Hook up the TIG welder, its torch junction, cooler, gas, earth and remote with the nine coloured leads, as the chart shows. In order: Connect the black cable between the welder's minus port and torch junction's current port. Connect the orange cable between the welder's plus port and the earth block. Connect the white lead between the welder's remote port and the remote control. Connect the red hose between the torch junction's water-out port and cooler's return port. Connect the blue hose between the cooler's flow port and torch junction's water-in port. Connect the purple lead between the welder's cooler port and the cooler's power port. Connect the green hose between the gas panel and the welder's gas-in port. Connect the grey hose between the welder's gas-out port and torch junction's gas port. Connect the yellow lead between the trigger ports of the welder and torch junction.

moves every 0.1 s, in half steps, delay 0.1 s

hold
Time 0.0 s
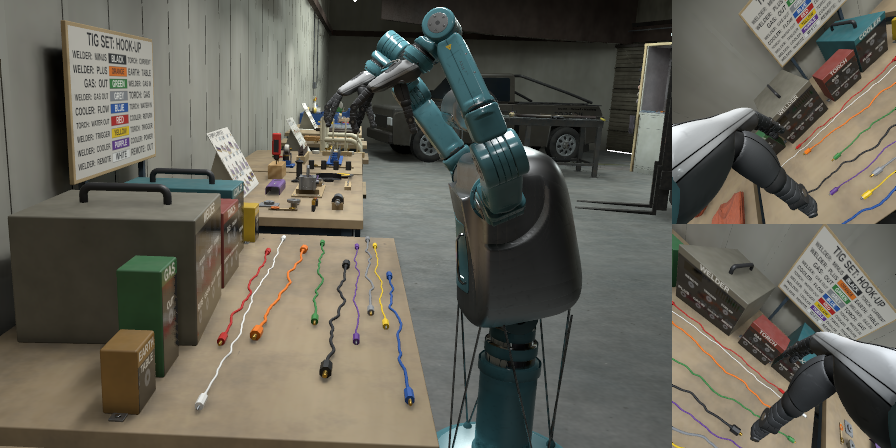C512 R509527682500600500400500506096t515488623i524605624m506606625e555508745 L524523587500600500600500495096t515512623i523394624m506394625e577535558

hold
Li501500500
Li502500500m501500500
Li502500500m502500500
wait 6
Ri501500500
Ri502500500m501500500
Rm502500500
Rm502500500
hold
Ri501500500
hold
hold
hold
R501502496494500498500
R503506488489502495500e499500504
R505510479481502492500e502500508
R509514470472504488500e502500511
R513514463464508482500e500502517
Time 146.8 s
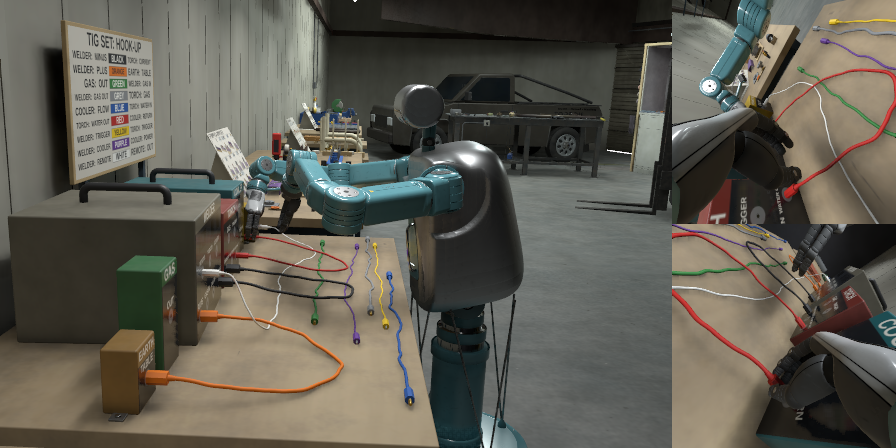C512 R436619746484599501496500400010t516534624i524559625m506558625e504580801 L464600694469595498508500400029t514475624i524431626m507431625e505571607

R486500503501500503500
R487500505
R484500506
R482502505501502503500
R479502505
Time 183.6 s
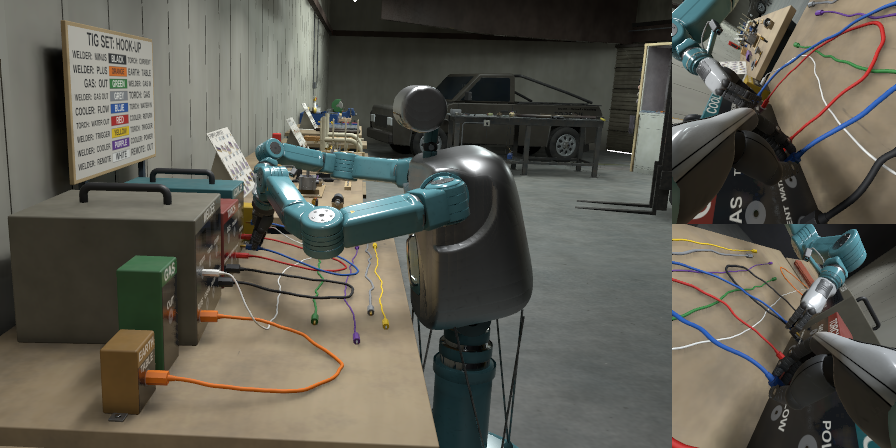C512 R444603724485599500496500400011t515532624i524558625m506558625e508569784 L447611677471596497507499400009t514467624i524443625m506443625e494582594

L479540502501504481500
L477522501500502490500
L477508501501502496500
L480502501
L487500501
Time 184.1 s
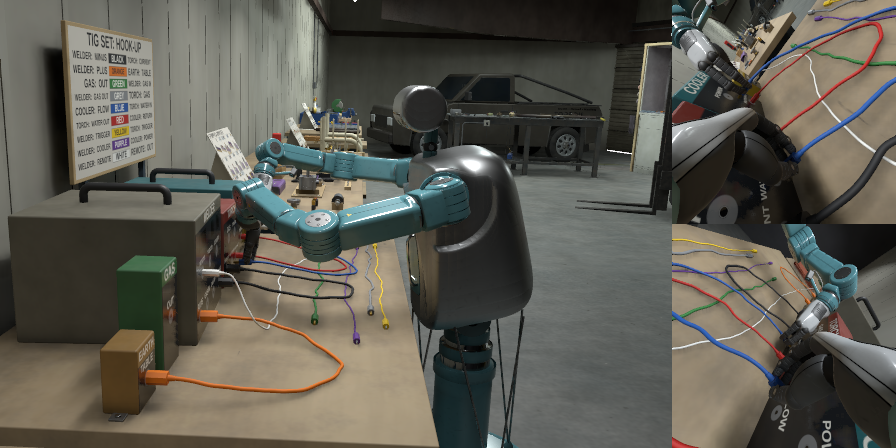C512 R444603724485599500496500400011t515532624i524558625m506558625e508569784 L442619678486599499503500400009t514467624i524443625m506443625e492585601

hold
hold
hold
L492500497
L489500498e499490502
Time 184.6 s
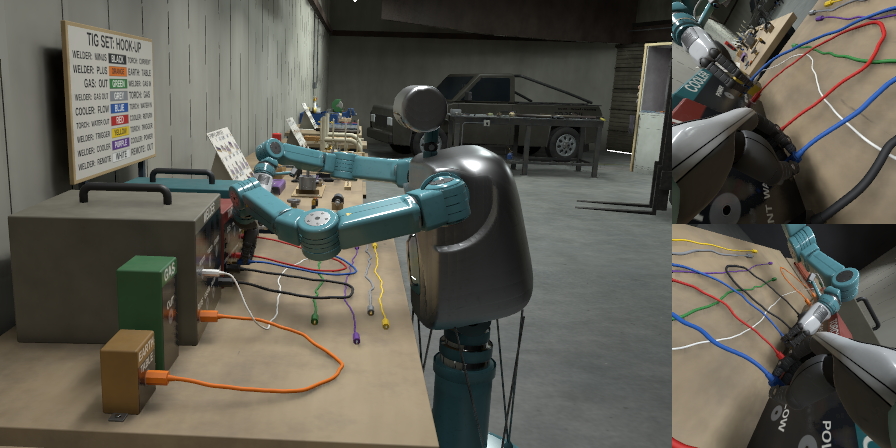C512 R444603724485599500496500400011t515532624i524558625m506558625e508569784 L441619678486599500502500400009t516467624i524443625m506443625e492584603

Lt500481493i497512496m500508496
L491500499
Lt498481494
Lt501483494i499509497m500507497
Lt502490496
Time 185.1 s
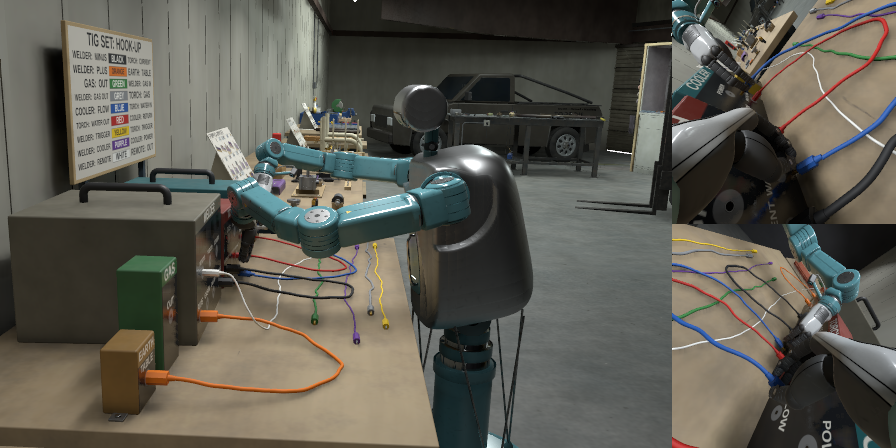C512 R444603724485599500496500400011t515532624i524558625m506558625e508568784 L439620678486599500503500400000t515457621i522449624m506449622e492583603

Lt500506503i501499501m501497503
Lt499504503i501501501m500500503
Lt499502502m500501502
Lt500497501i500502500
Lt500497499m500502499
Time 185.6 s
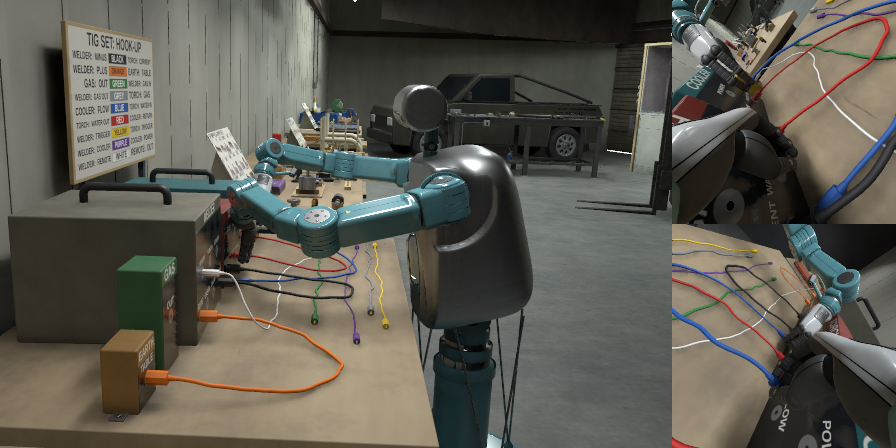C512 R444603724485599500496500400011t514532624i524558625m506558625e508568784 L439619678485599500503500400000t515460624i524449625m506448625e492583603

Lt501489496i498505498m500505497
Lt502482493i497509497m499509496
L504496498t502485494i498507497m499507496
L511488498t501497498i500498500m500498499
L514480490502496501500t500512501i502487501m500487501
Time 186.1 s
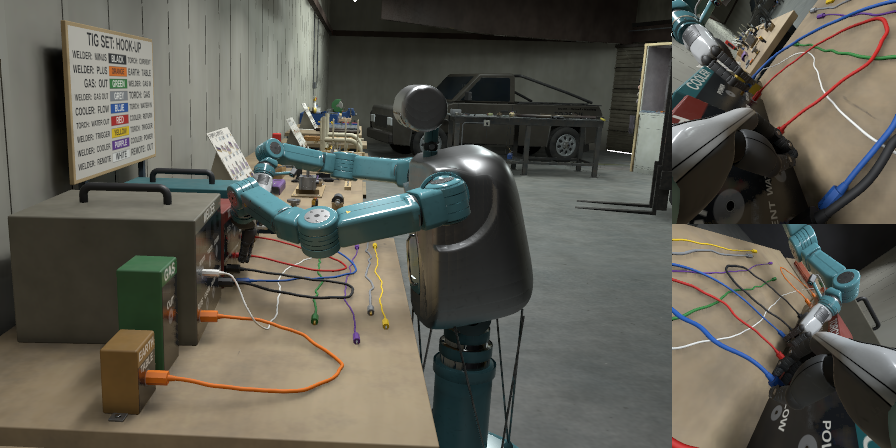C512 R444603724485599500496500400011t514532624i524558625m506558625e508568784 L440619678485599499503500400000t515456623i524450625m506451625e492583603

L511478474502490501500t500519501i501482501m500482501
L503482456503486502500i500487500m500485501
L494490445506482502500i499492499
L489494446506482502500
L489496459503486502500
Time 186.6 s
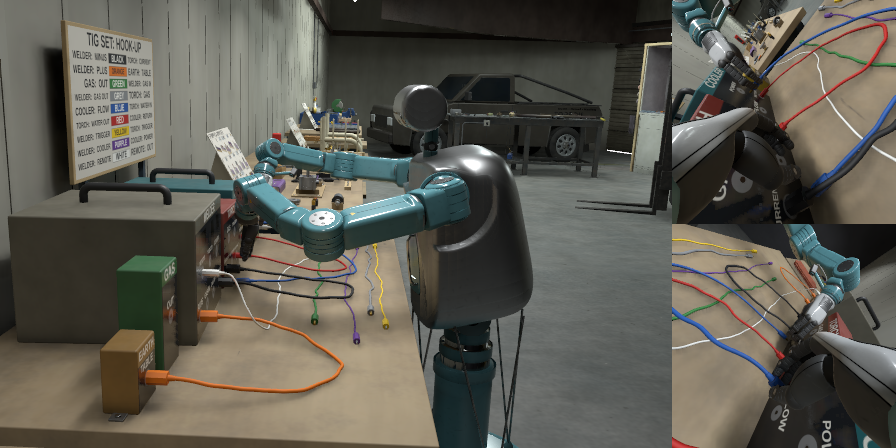C512 R444603724485599500496500400011t514532624i524558625m506558625e508568784 L441615670484599501513503401027t515474624i524433625m506432625e495583593

L494498477502492501500
L497498491
Rt501520493m500492497 L499500497
hold
hold
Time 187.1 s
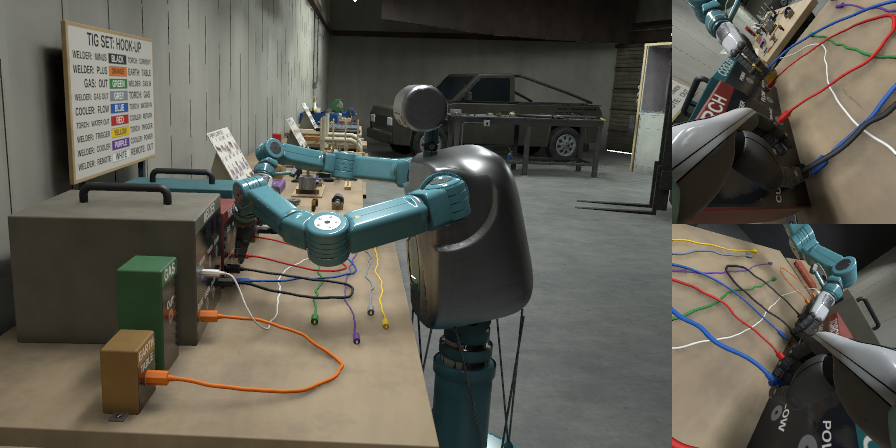C512 R444603724485599500496500400011t514532624i524558625m506558625e508568784 L439614664483598501519505402029t515475624i524431625m506431625e497583588

hold
L507486493
L517470482
L530450470
L541436458
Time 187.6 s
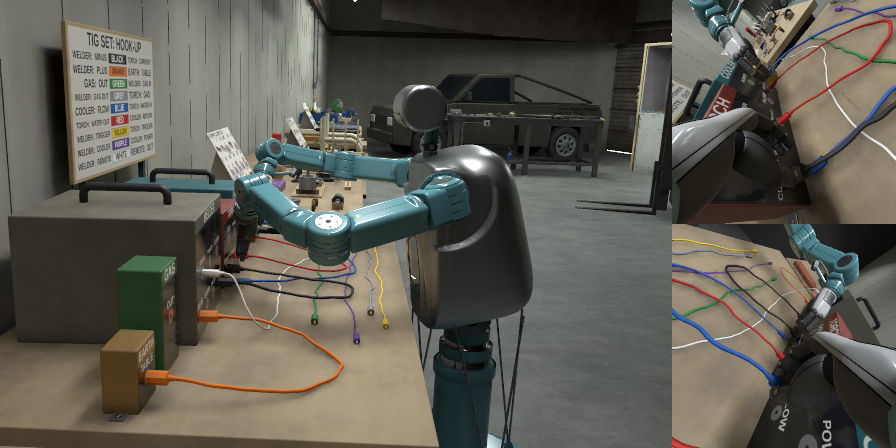C512 R444603724485599500496500400010t513533624i523558625m506559626e508568784 L441611662483598501519505402029t515475624i524431625m506431625e497582586

L547424452e523466448
L552420449e526460448
Rt503520493i499491497m499490496 L555422445
L557430442
L558456440
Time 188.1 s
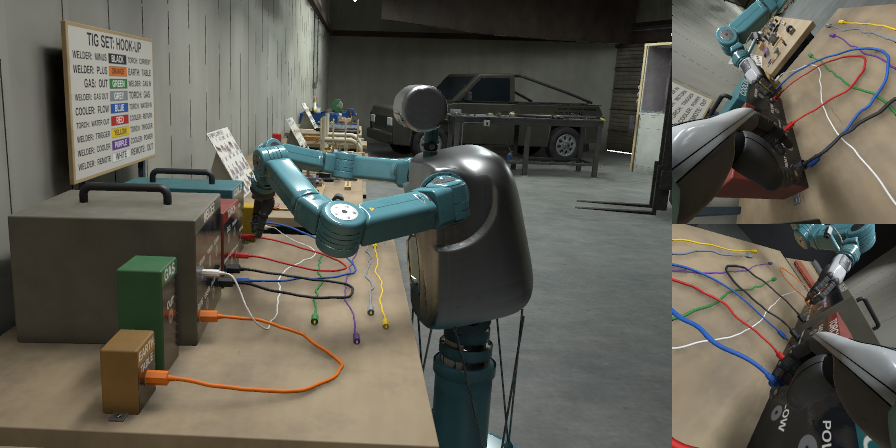C512 R444603724485599500496500400010t513533624i524558625m506559626e508568784 L454592649482598501519505402029t515475624i524431625m506431625e504574573

L556486444
L540510459
L523520477
L508516491
hold
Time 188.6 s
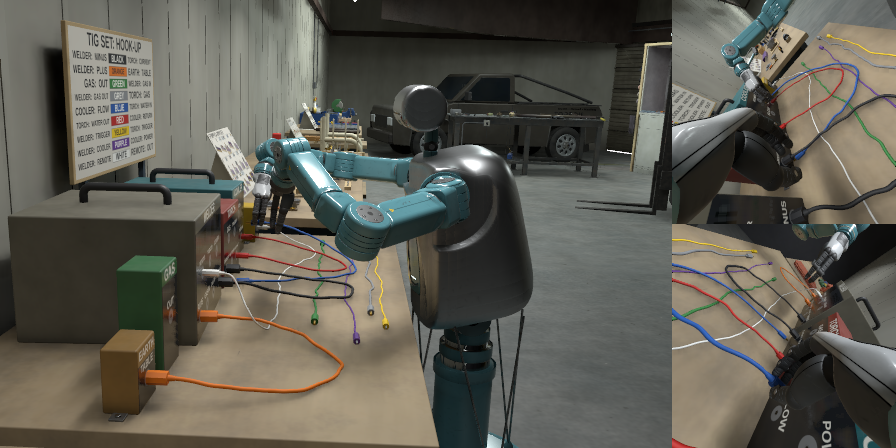C512 R444603724485599500496500400010t514533624i524558625m506558626e508568784 L466588638482598501519505402029t515475624i524431625m506431625e514573562

hold
hold
hold
Rt504520493 L497508512
L494520527500502500500
L486538546500504500500
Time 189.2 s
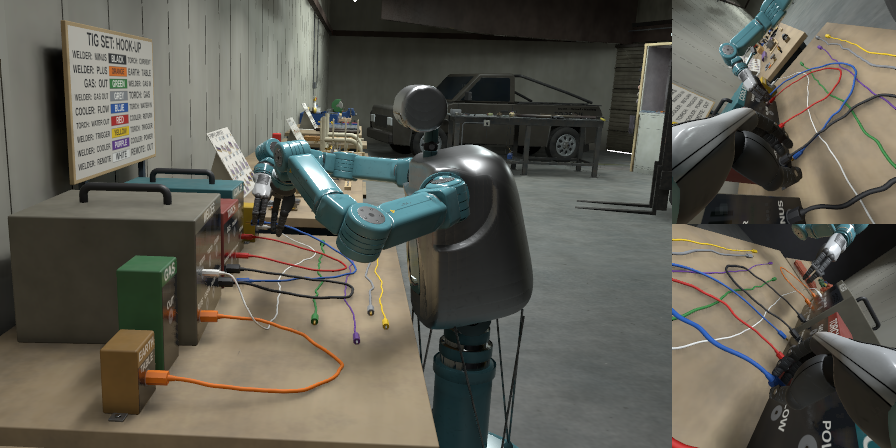C512 R444603724485599500496500400010t514533624i524558625m506558626e508568784 L466590638483598501519505402029t515475624i524431625m506431625e514573562

L478550560500506500500
L466556567500508500500
L454558568502508501500e458524554
L441558561502506501500e460520558
L429554551
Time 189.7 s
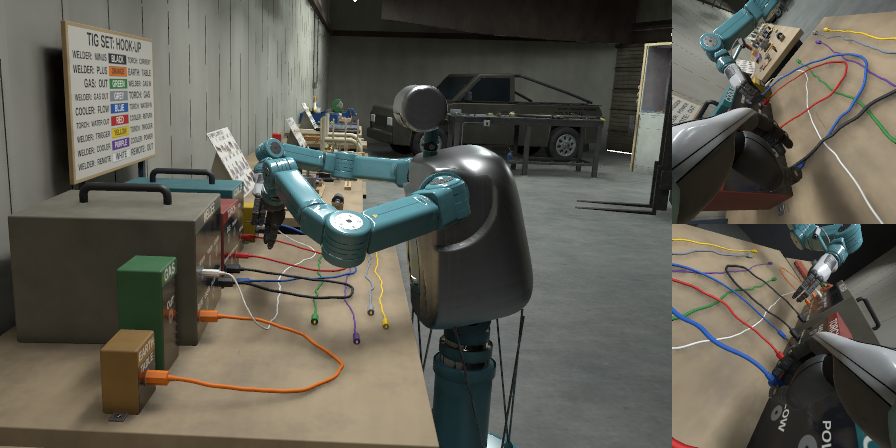C512 R444603724485599500496500400010t515532624i524558625m506558626e508568784 L458602653483599503513505401029t515475624i524431625m506431625e505579573

L425544538
L429536526
L445524516
L465514508
L482504502
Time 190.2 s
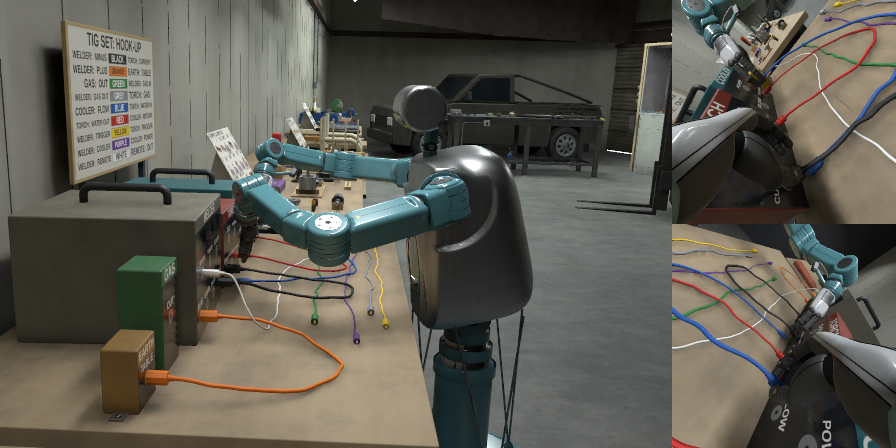C512 R444603724485599500496500400010t515532624i524558625m506558626e508568784 L441613663484599503512505401029t515475624i524431625m506431625e497583588

hold
hold
L500500500500502500500
hold
L500500500500500500500
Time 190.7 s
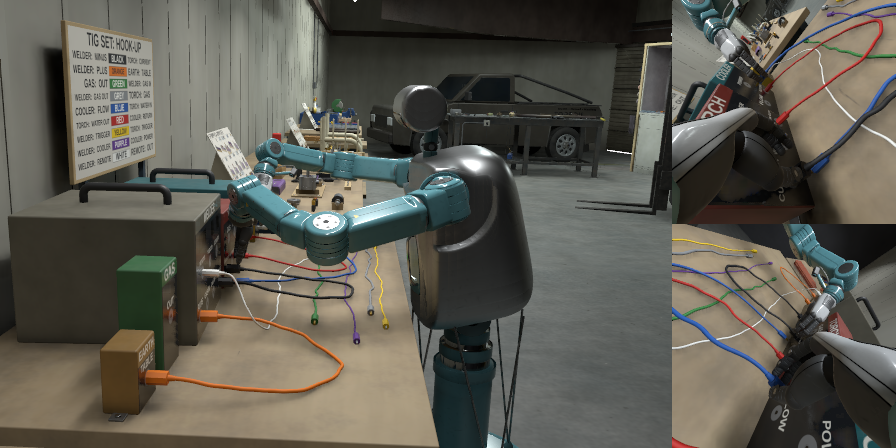C512 R444603724485599500496500400010t515532624i524558625m506558626e508568784 L438614663483599503512505401029t515475624i524431625m506431625e496583589

hold
hold
L510488492
L519472484
L530452470
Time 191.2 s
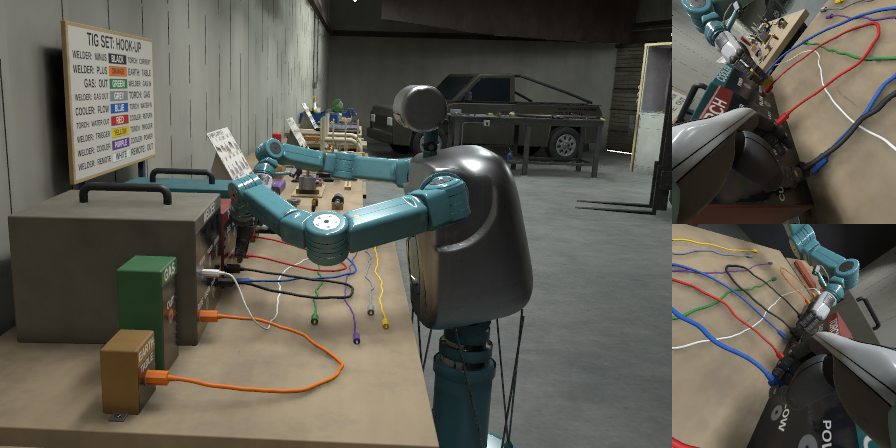C512 R444603724485599500496500400010t515532624i524558625m506558626e508568784 L440612662483599503512505401029t515475624i524431625m506431625e496583588

L540438462
L548426455
L553420451e525462449
L558422448
L559428446
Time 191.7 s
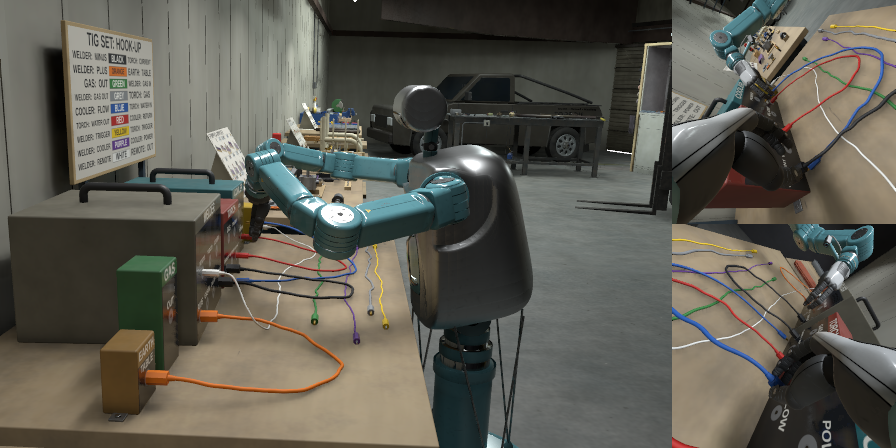C512 R444603724485599500496500400010t515532624i524558625m506558626e508568784 L452594651482598503512505401029t515475624i524431625m506431625e501576577

L556454444
L550482445
L536508459
L519520476
L506516492
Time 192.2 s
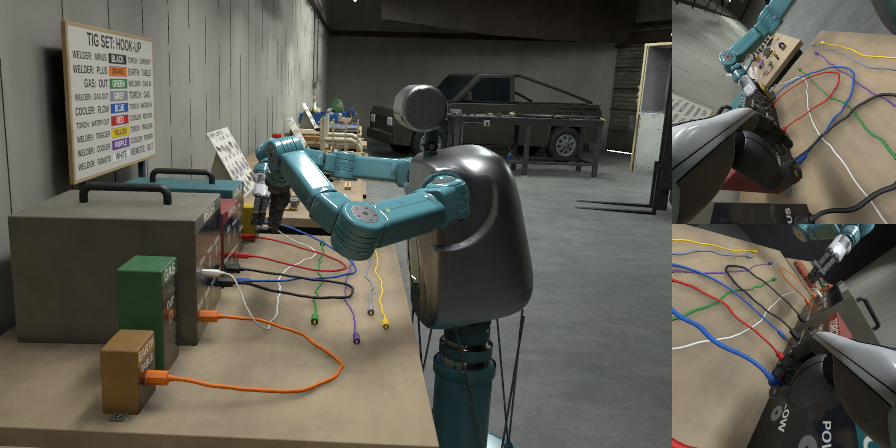C512 R444603724485599500496500400010t515532624i524558625m506558626e508568784 L464588638483598503512505401029t515475624i524431625m506431625e511573564

L499506497
hold
hold
hold
L498510513
L496522527
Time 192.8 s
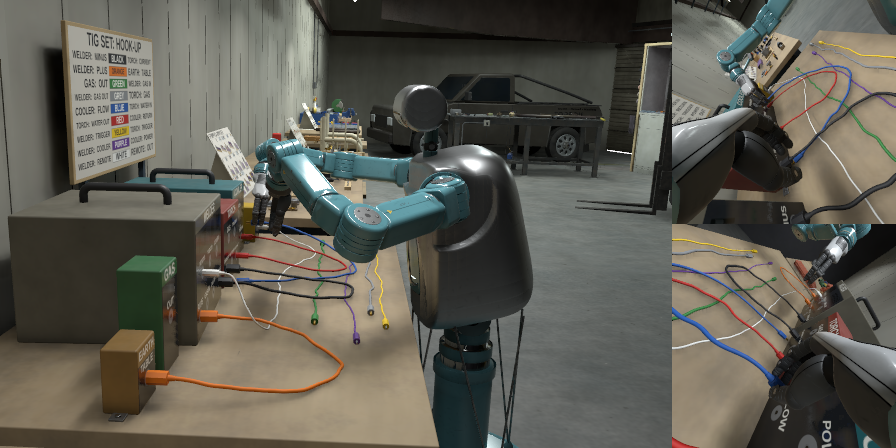C512 R444603724485599500496500400010t515532624i524558625m506558626e508568784 L464589638483599503512505401029t515475624i524431625m506431625e513574563

L488536545500498500500
L482548558
L469558566500498500500
L456562567500498500500e463522550
L444558561
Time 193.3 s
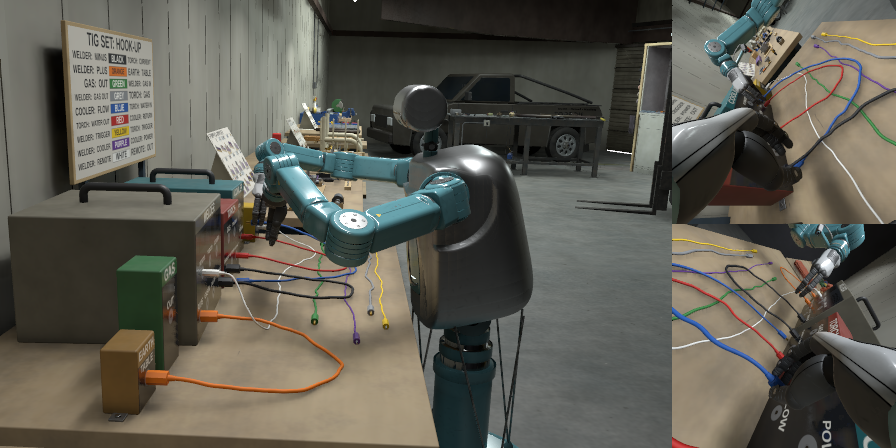C512 R444603724485599500496500400010t515532624i524558625m506558626e508568784 L460599650483599503513505401029t515475624i524431625m506431625e507579570

L432552550499498502500
L426544537
L430534525
L447522514
L465514508
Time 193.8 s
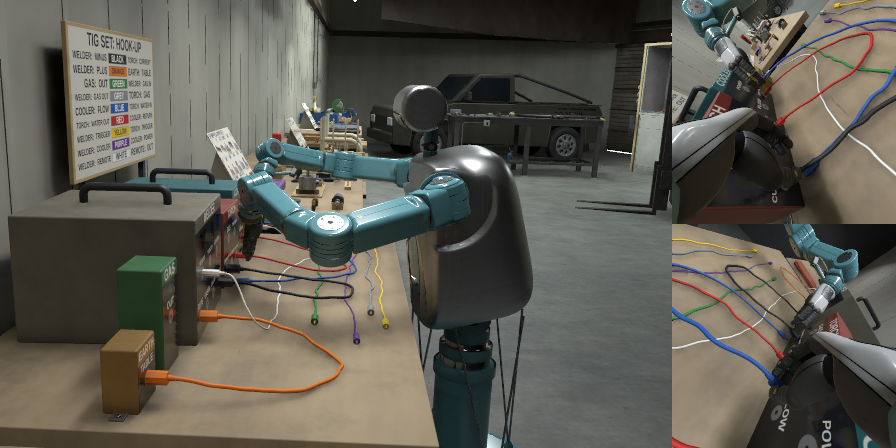C512 R444603724485599500496500400010t515532624i524558625m506558626e508568784 L443612662484599502514504401029t515475624i524431625m506431625e497583586

L483506503
L494502501
hold
hold
hold
L506484499t500501500i500499500m500499500
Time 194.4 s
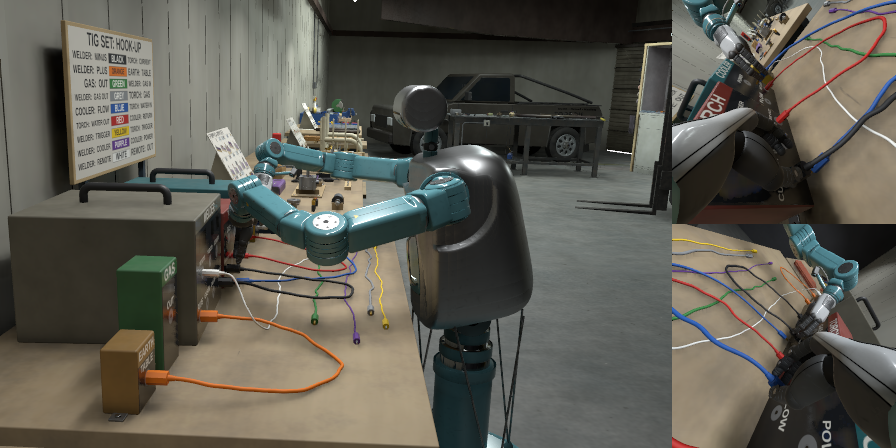C512 R444603724485599500496500400010t515532624i524558625m506558626e508568784 L438614663483599502514504401029t515475624i524431625m506431625e496583589

L511466498
L524446497501496498500
L539434496502492497500
L558430494502482494500e510466464
L573436492501474491500
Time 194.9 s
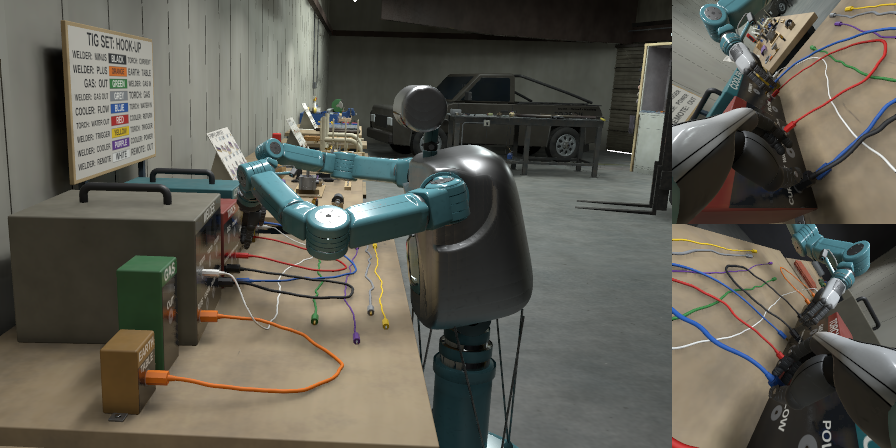C512 R444603724485599500496500400010t515532624i524558625m506558626e508568784 L445602663484599502519505402031t515476624i524430625m506430625e497579586

L576446492501472491500
L567454490501474491500
Ri497490496m500490495 L550466491501480491500
L532478495500488493500
L516490499501494496500
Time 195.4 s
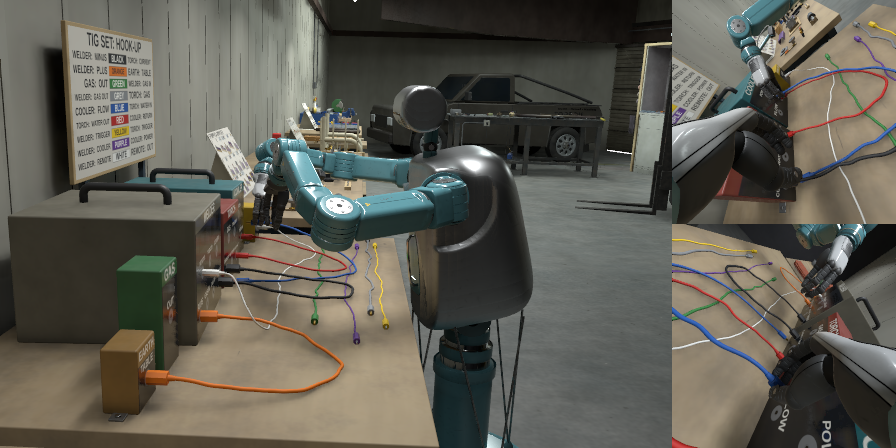C512 R444603724485599500496500400010t515532624i524558625m506558626e508569784 L462590660491600500540504408031t515476624i524430625m506430625e500572578

hold
hold
hold
R497514501
R493530500
R487548498500498500500
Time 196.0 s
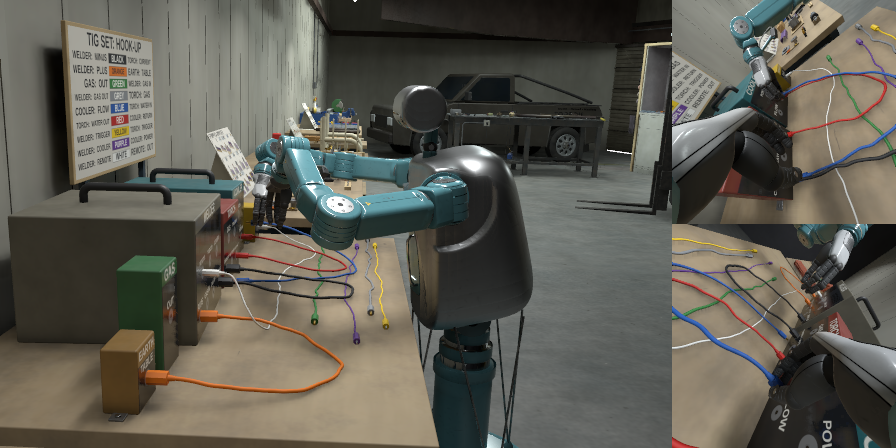C512 R444604724485599500496500400010t515532624i523558625m507558625e508569784 L463589660492600500542504409031t515476624i524430625m506430625e500571577

R484560499500496500500
R481560499500496500500
R480548501502496501500
R480528501
R481512499
